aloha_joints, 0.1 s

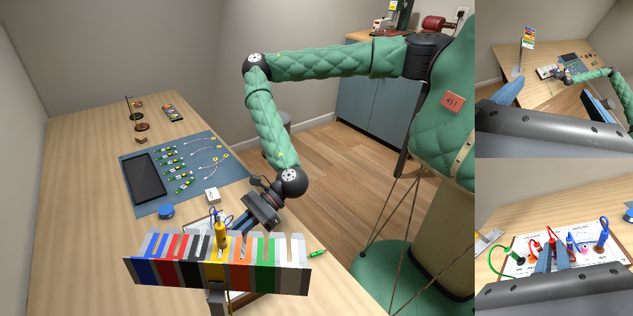R joints 85 35 -108 116 7 -67 99, 805 -9 868, 89 19 -42, 21 -98 0, 11. L joints 50 70 10 132 -72 88 33, 489 374 1368, 63 -56 -54, -54 -81 22, 110. Torso joints 614. Camera 904 470 1453, -21 -79 -58, -95 30 -6
[0.867, 1.226, 0.179, 2.307, -1.265, 1.531, 0.569, 1.00, 1.488, 0.604, -1.891, 2.030, 0.121, -1.171, 1.726, 0.10, 0.614]

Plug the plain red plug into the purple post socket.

[0.871, 1.226, 0.174, 2.305, -1.265, 1.530, 0.568, 1.00, 1.480, 0.601, -1.895, 2.020, 0.132, -1.160, 1.724, 0.00, 0.613]
